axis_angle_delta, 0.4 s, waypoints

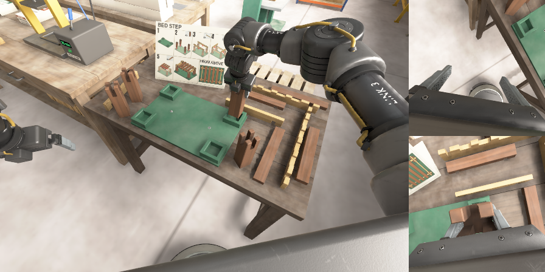R 714 -270 174, 29 -24 -93, -64 -77 0, 54. L 476 368 254, 34 3 -94, 9 -100 0, 110. Base. Head -10 53. Camera 124 -13 699, 59 -10 -80, -17 -98 0

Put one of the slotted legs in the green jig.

right position: 0.0 0.1 -1.0; gripper: 3.9
left position: 0.0 0.0 0.0
base: 0.0 0.0 0.0
